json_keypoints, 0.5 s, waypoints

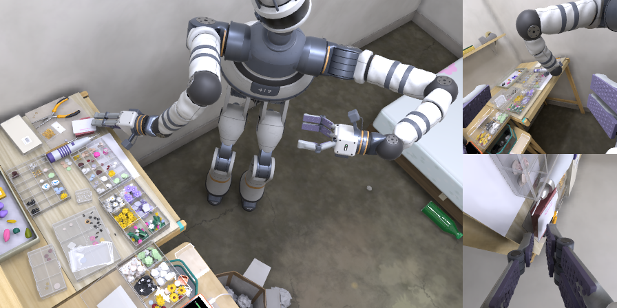R 247 -504 27, -16 -92 -36, 17 -39 91, 17. L 355 89 298, -11 -98 -15, -90 16 -42, 120. Camera 1114 -130 1285, -55 4 -83, -12 98 13
{"right": {"points": [265.6, -393.7, 70.8, 243.8, -496.7, 10.4, 250.0, -511.1, 43.8]}, "left": {"points": [368.5, 206.4, 316.7, 292.8, 100.0, 269.3, 418.1, 77.2, 327.5]}}

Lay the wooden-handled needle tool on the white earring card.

{"right": {"points": [260.7, -383.1, 70.9, 238.8, -485.9, 10.2, 245.0, -500.4, 43.6]}, "left": {"points": [368.5, 206.4, 316.4, 292.8, 100.0, 269.1, 418.2, 77.1, 327.1]}}
